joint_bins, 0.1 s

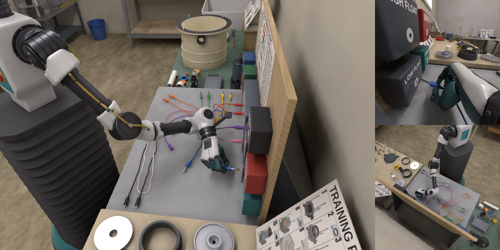R joints 11 36 56 -22 -98 155, 260 -693 830, -2 -64 -77, -91 -30 27, 3, tips 20 33 107, 19 55 108, 6 45 63, -10 44 56, -22 42 51. Torso joints 379. Base. Camera -295 -1003 1583, 58 50 -64, 62 -78 -5

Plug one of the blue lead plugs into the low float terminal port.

128 128 128 128 128 128 0 128 128 128 128 128 128 128 128 128 128 128 128 128 128 128 128 128 128 128
